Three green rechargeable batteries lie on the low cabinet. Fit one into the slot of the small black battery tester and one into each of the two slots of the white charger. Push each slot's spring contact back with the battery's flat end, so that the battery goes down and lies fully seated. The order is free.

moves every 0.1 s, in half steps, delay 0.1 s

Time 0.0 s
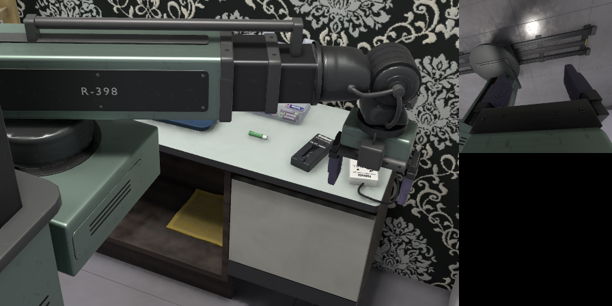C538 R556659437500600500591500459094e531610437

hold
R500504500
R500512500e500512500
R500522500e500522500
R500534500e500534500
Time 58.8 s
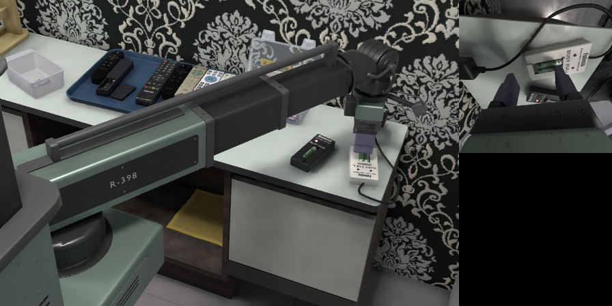C538 R577706531500600495485495401065e557658519

R500446500e502456499
R500456500e500456500
R500472500e500472500
hold
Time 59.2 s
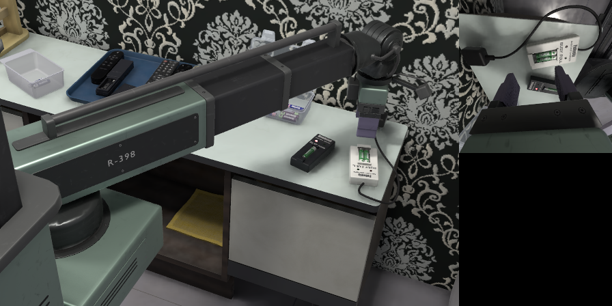C538 R577696531499600496485495401065e557648519

hold
hold
hold
hold
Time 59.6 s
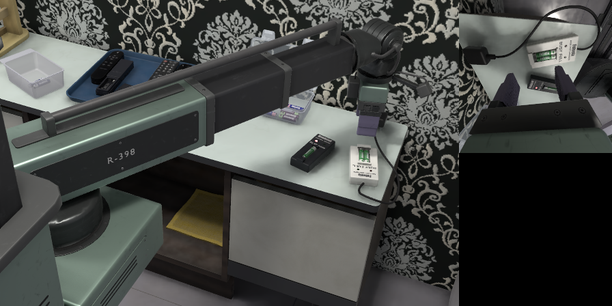C538 R577696531499600496485496401065e557647519

hold
hold
hold
hold
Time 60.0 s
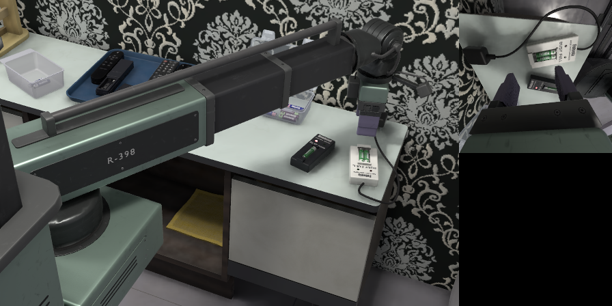C538 R577696531499600496485496401065e557647519

hold
hold
hold
hold
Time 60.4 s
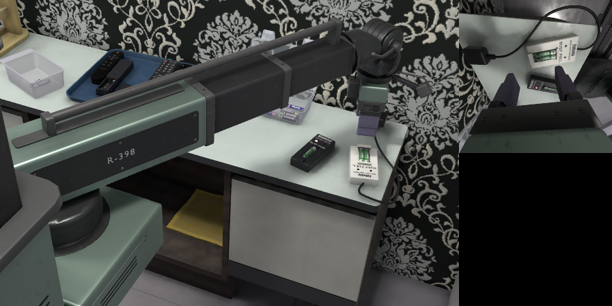C538 R577696531499600496485496401065e557647519

done
